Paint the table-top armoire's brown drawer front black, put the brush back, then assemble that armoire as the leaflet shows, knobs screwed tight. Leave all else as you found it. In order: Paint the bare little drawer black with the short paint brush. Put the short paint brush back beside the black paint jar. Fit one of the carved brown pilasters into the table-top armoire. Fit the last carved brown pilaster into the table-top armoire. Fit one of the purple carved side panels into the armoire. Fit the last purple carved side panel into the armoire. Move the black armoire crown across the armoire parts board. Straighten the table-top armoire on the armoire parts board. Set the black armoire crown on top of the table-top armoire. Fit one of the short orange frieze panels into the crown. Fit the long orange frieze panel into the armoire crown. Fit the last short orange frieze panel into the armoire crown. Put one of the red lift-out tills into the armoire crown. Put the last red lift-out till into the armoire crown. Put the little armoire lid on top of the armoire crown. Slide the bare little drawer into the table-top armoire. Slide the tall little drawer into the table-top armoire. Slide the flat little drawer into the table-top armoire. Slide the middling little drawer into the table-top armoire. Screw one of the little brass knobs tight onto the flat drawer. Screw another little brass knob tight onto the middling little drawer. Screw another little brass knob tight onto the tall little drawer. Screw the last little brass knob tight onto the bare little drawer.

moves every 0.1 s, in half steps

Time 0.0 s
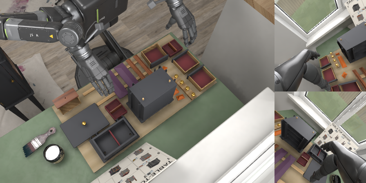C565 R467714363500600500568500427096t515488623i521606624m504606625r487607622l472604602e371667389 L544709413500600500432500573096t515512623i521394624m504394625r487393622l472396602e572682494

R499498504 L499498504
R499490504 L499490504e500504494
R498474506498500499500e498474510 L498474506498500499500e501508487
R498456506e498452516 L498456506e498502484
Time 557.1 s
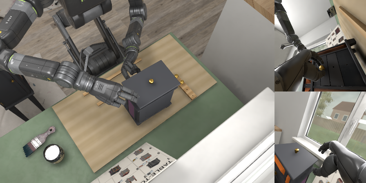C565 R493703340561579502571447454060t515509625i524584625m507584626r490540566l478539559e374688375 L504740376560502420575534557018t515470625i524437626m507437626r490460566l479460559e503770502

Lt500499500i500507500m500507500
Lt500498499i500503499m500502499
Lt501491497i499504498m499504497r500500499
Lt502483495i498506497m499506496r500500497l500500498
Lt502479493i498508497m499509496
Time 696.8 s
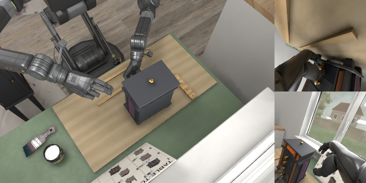C565 R470703347561579502571447454060t515509625i524584625m507584626r490540566l478539559e351688382 L505763376535502406565427522011t514467624i523441625m506441625r491460561l479460555e517750501

L500494500559500409500m500507497r500500497l500500498
L500494500559500409500
L500494500560498408500r499499497l500499498e475444401
L500496500561498406500
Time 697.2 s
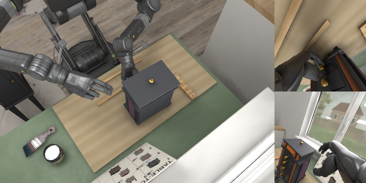C565 R470703347561579502571447453060t515509625i524584625m507584626r490540566l478539559e351688382 L505762376541516410505401485011t515467624i524442625m506441625r490459558l479460553e516739482

L497496500563498407500
L497496500562498409500r500499499l500499499
L497498500561500410500
L497500500560500408500
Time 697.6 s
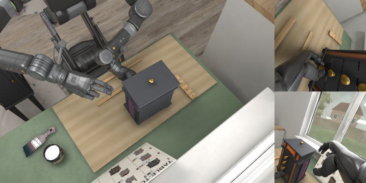C565 R470703347561579502571447453060t515509625i524584625m507584626r490540566l478539559e351688382 L504762376554521418447433448011t515467624i524442625m506441625r490458557l478459552e504729465

L497500500560500408500t501482494r500499499l500499499e406492449
L497498500547498428500e419510471
L499496502525498464500
hold
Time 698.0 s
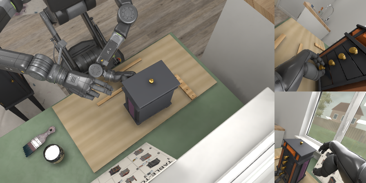C565 R470703347561579502571447453060t515509625i524584625m507584626r490540566l478539559e351688382 L504762376564517425426485434010t515467624i524442625m506441625r490458556l478458551e489729458

hold
hold
Lt501486496i498506498m500505498
L500498503495500506500t500495499i499502500m500502500
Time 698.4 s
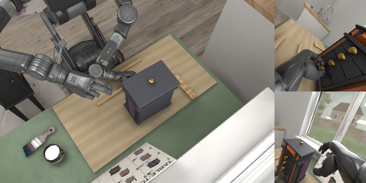C565 R470703347561579502571447454060t515509625i524584625m507584626r490540566l478539559e351688382 L504762376564517425426485434011t515467624i524442625m506441625r490458556l478458551e489729458

L502498504475500536500t500501500i500499500m500499500
L504498505454500570500t500501500
L506496505443500588500t500502499i500498499m500498499e583504543
L505496504441500591500t500502500i500498500m500498500e583510556
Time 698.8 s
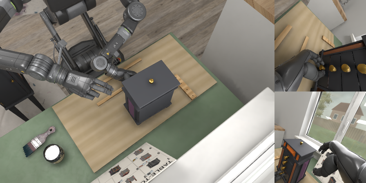C565 R470703347561579502571447454060t515509625i524584625m507584626r490540566l478539559e351688382 L505762376556521420443440444015t514470625i524440625m506439625r490458556l478458551e501730463

L504496505439500590500t501502500i500497500
L504500505438500591500m500499500r500500501
L504500505440500592500t501500500i500498500m500499500r500501502l500501501
L502500504441500591500r500503503l501502504
